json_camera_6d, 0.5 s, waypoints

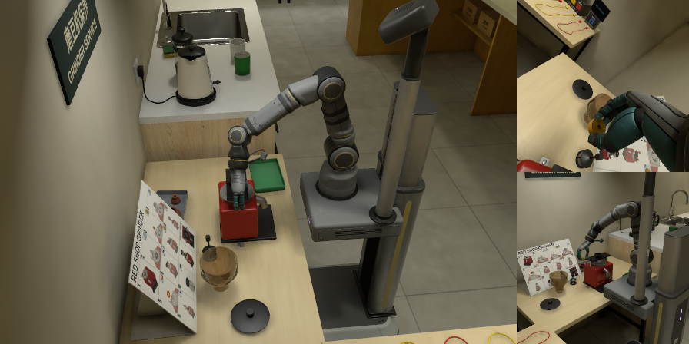R -56 102 1521, 1 78 62, -13 62 -78, 20, tips 12 22 104, 20 54 105, 5 54 105. Base. Camera 1252, -1 -78 -62
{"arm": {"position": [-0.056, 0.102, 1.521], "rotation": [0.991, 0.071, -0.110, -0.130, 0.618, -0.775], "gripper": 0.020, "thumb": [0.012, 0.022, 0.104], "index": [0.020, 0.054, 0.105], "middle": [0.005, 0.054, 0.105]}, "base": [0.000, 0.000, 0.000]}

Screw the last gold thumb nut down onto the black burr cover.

{"arm": {"position": [-0.060, 0.078, 1.527], "rotation": [0.613, -0.500, 0.611, 0.790, 0.378, -0.484], "gripper": 0.005, "thumb": [0.015, 0.042, 0.098], "index": [0.018, 0.044, 0.102], "middle": [0.005, 0.044, 0.101]}, "base": [0.000, 0.000, 0.000]}
